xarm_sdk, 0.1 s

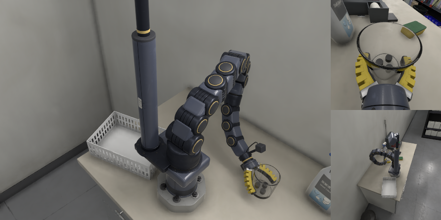R 188 -192 41, -28 -90 -34, -95 30 -1, 67. Camera -391 -325 843, 51 53 -68, 71 -70 0
arm.set_servo_cartesian([187.9, -192.5, 41.3, -178.9, -69.9, -108.5])
arm.set_gripper_position(648)

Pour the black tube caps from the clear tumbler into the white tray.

arm.set_servo_cartesian([194.2, -178.0, 79.8, -178.9, -70.4, -109.3])
arm.set_gripper_position(552)
